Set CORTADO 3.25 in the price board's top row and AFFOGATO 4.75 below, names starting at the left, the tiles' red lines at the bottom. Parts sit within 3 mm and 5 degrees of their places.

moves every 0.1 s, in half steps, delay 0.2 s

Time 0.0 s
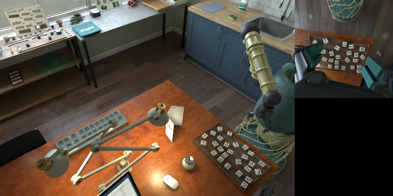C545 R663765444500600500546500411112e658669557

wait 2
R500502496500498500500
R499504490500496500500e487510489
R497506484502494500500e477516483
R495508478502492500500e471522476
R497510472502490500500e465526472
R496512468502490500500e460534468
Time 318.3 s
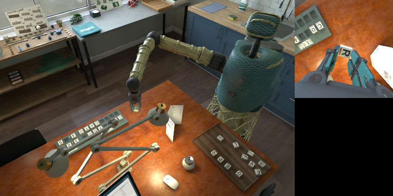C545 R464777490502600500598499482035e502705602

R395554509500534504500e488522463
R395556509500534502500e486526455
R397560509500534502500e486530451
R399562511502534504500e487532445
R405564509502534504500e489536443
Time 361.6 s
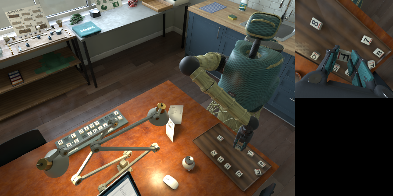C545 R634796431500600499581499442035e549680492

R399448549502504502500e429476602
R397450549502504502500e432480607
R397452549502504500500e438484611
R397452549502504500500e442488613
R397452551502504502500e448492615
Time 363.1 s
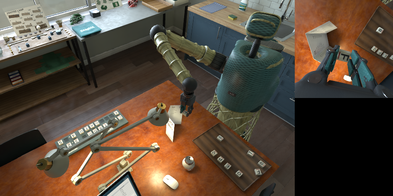C545 R548759472501600499574499433035e510681584

R385488546502506502500e494534572
R384494544e495534564
R384502544502504502500e495536556
R384510542502504502500e495536550
R384516542502504502500e496536542
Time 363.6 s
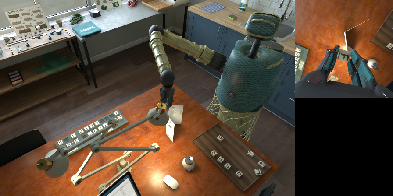C545 R516756485501600499571499430035e508691604

R384522540502504502500e496532534
R384528538500504502500e497530528
R386532536500504502500e495532520
R386538536502504502500
R388544536502504502500
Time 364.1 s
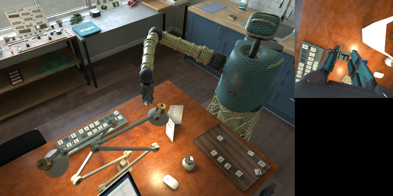C545 R484762496501600499569499428035e507701614

R390546532500506502500
R392550533e490526495
R392556531502504504500e489528489
R394562531502504504500e489526483
R398566529500504502500e487526477
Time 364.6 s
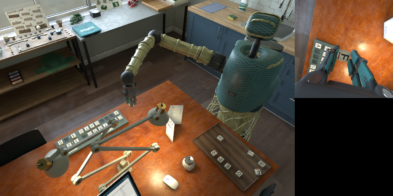C545 R454776505501600500566499425035e504707613

R400568527500504502500e486524469
R405574525500504504500e486526467
R409580523500504504500e484532461
R419580520500504504500e484534459
R435574515502504504500e486534461
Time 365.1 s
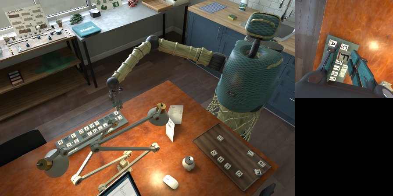C545 R427795512501600499563499422035e500715604

R453562512502504504500e490528469
R470550506500504502500
R482538505
R490528503500502502500
R496518500
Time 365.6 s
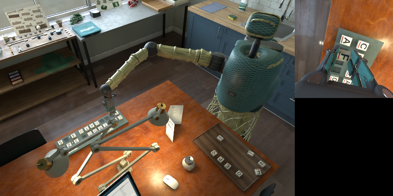C545 R415812515501600500560499420035e498722596

R500510498
R502504498
hold
R502500500
hold
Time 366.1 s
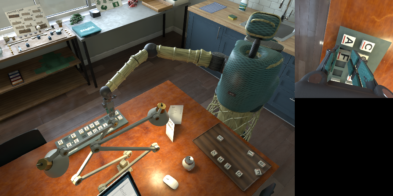C545 R414815516500600500560500420035e497723595

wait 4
R502496498
hold
hold
hold
R502504500
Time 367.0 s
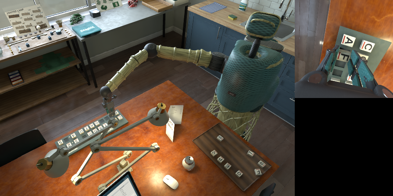C545 R414815515500600500560500420035e497723595

R504510500
R504514500
R502512500
R500510500
R502508498
R502508500
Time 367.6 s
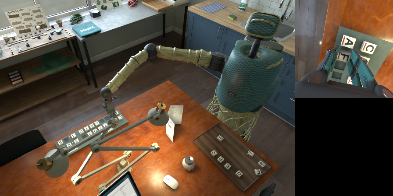C545 R414818516500600500560500420035e497724595

hold
hold
R502498500500500500510
R502498500500500500508
hold
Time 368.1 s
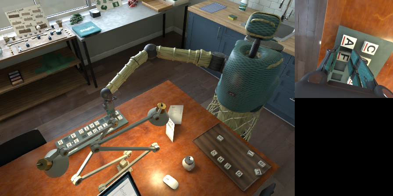C545 R414819516500600499560500420035e497725595

hold
hold
R502488498
R502476498
R512462497500502500500
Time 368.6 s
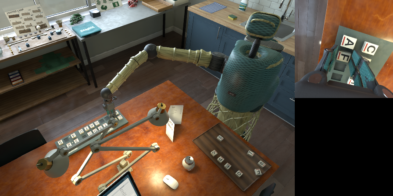C545 R415818516500600499560499420044e497724595

R524450493500504500500e507480522
R538438492502506500500e508478530
R551428489502506500500
R567420481500506500500
R581418478500508500500
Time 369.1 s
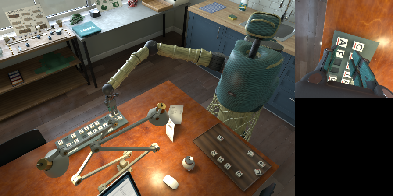C545 R422804514500600500556500417044e499718602

R591420479500508498500e516468539
R593424475500506498500e514478535
R595430475500506498500
R600434473500508496500
R604438471500508496500
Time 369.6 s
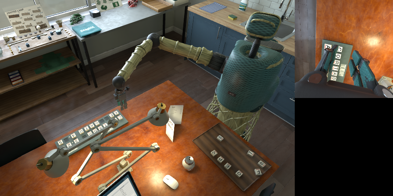C545 R447783508499600499551500414044e504709613

R606442469500508498500e509478511
R606446467502506498500e508480504
R606450467500506498500e506476496
R608456465500508498500e506472492
R610458464500508498500e505470482
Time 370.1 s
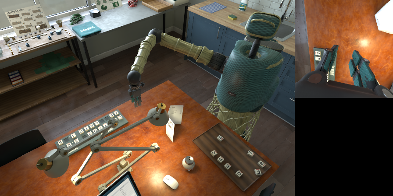C545 R475768500499600500545500411044e507703615

R612462462500506498500e505468476
R612468460500506498500e505464472
R614474458500506496500e504462464
R612478456500508496500e504462456
R613486454500508498500e505460448
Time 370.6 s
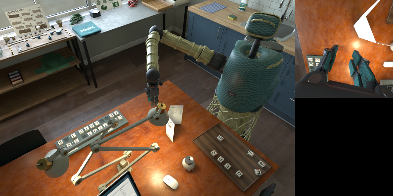C545 R506758489499600500539500408044e508693609

R615494452500506498500e505460440
R613502448500506498500e505460432
R611510446500508498500e508460424
R609518444500508498500e510460416
R607524443498506498500e513466409
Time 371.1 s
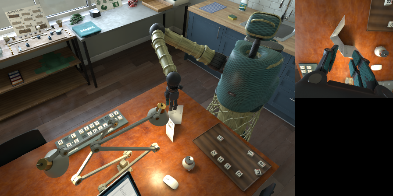C545 R536757476499600500532501405044e510681591

R605530441498506498500e513472403
R603536441500506498500e515476397
R599540439500506498500e522480391
R599544439498508498500e526484389
R597548439498508498500e528490385
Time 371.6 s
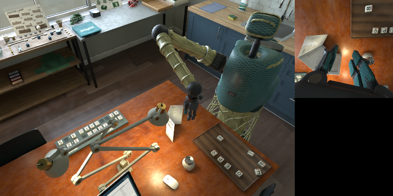C545 R564766460499600501526501403044e515673563

R595550439498506498500e534496384
R593552437498506498500e540500384
R593550437498508498500e546504382
R595550437498508498500e548510384
R595548435498506498500e554514387
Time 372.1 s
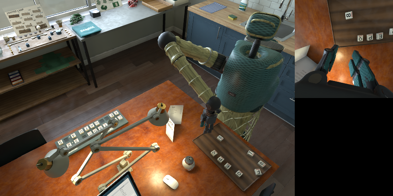C545 R590779444499600500519501402044e526671531

R595546435498506500500e560516389
R595544437498506500500e566518393
R597544437498508498500e569522399
R599540435498508498500e573526404
R599538435498506498500e577528408
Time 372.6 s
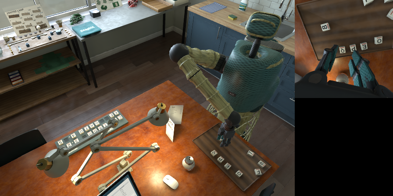C545 R616792426499600500512500401044e543675501

R599538435498506500500e581528414
R601538437498506500500e582532418
R601536437498508498500e582536424
R599536437498508498500e584538428
R597538439498506500500e585542434
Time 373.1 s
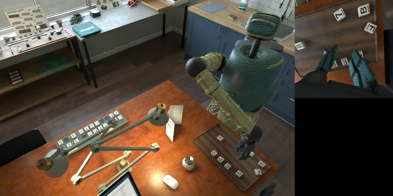C545 R643802409499600501505501400044e566683477

R587538446498506500500e579540444
R572538456498508498500e564540455
R552532469498506498500e548530468
R533530480498504498500e533526478
R519522487498504500500e519518487
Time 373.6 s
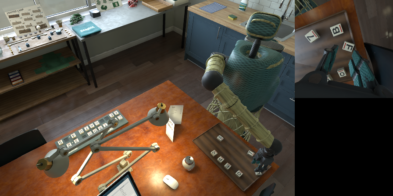C545 R663812396500600501499501400044e585694463

R508516494e508510494
R502510498
R500506500
hold
hold
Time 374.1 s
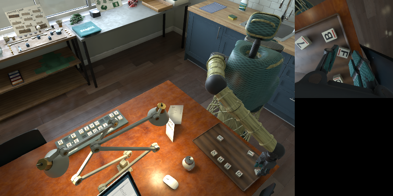C545 R666816394500600500497500400044e588697461

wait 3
R500502502
R498502502
hold
R500500500
hold
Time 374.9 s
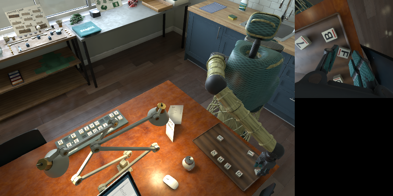C545 R665816394500600500497500400044e588697461

hold
R502508502
R504516502
R502518502
R500516500
R500512500
R500508500
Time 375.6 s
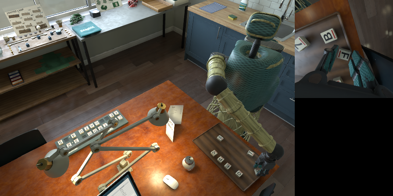C545 R666820395500600500497500400044e589699460

hold
hold
hold
R500500500500500500478
hold
hold
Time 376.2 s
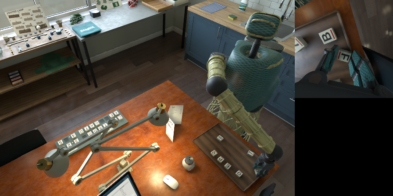C545 R666821395500600500497500400044e589699460

hold
R500494500
R500484500
R498470504e486486509
R492456508500498500500e477478515
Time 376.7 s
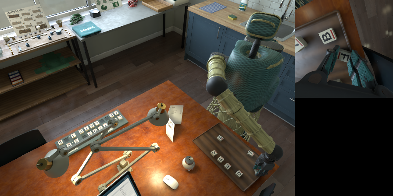C545 R666820394500600500497500400035e589698460

R479446517500496500500e469464524
R462442532500494500500e454456536
R441438549500492500500e435448551
R423436562502492500500e421444564
R412438570502494500500e412446574
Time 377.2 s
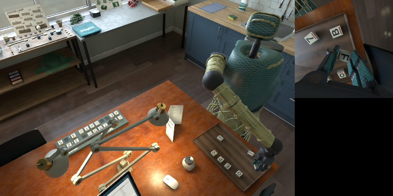C545 R659807400500600499501499400035e578687469

R408442573502494500500e412450580
R406448575504492500500e411458586
R402450573504492500500e413464590
R400454573502492500500e415470596
R400454571502494500500e417474602
